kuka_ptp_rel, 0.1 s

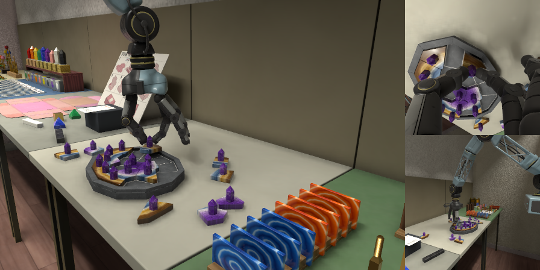R joints -20 50 -21 104 29 29 24, 722 41 926, 4 -3 -100, 74 -67 5, 10, tips 0 -18 175, 30 94 176, 0 15 178, -30 96 176. Torso joints 646. Base. Camera 279 -646 1171, 65 70 -29, 74 -68 1

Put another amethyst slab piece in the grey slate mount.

PTP_REL {A1 0.20, A2 0.19, A3 0.18, A4 0.01, A5 0.08, A6 -0.25, A7 -0.16}
GRIP(0.0)
